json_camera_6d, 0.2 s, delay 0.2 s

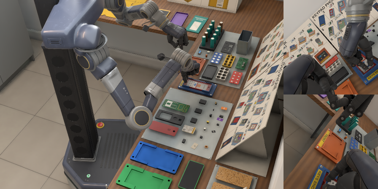R 206 -74 1793, 7 72 69, 41 -65 63, 0, tips 15 35 125, 16 54 126, 6 43 72, -10 40 64, -22 39 58. L 184 -208 1822, 33 79 52, -78 -8 61, 0, tips 21 -44 80, 18 -48 124, 6 -44 74, -10 -40 66, -22 -38 59. Base. Camera 1992, -6 -72 -69
{"right": {"position": [0.206, -0.074, 1.793], "rotation": [-0.908, -0.244, 0.341, 0.414, -0.653, 0.635], "gripper": 0.000, "thumb": [0.015, 0.035, 0.125], "index": [0.016, 0.054, 0.126], "middle": [0.006, 0.043, 0.072], "ring": [-0.010, 0.040, 0.064], "little": [-0.022, 0.039, 0.058]}, "left": {"position": [0.184, -0.208, 1.822], "rotation": [-0.523, 0.614, -0.591, -0.785, -0.076, 0.615], "gripper": 0.000, "thumb": [0.021, -0.044, 0.080], "index": [0.018, -0.048, 0.124], "middle": [0.006, -0.044, 0.074], "ring": [-0.010, -0.040, 0.066], "little": [-0.022, -0.038, 0.059]}, "base": [0.000, 0.000, 0.000]}

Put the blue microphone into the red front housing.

{"right": {"position": [0.207, -0.071, 1.796], "rotation": [-0.893, -0.267, 0.362, 0.445, -0.644, 0.622], "gripper": 0.000, "thumb": [0.015, 0.039, 0.124], "index": [0.017, 0.054, 0.125], "middle": [0.006, 0.043, 0.072], "ring": [-0.010, 0.040, 0.064], "little": [-0.022, 0.039, 0.058]}, "left": {"position": [0.184, -0.208, 1.822], "rotation": [-0.523, 0.614, -0.591, -0.785, -0.076, 0.615], "gripper": 0.000, "thumb": [0.021, -0.044, 0.080], "index": [0.017, -0.048, 0.125], "middle": [0.006, -0.043, 0.074], "ring": [-0.010, -0.040, 0.067], "little": [-0.022, -0.038, 0.059]}, "base": [0.000, 0.000, 0.000]}
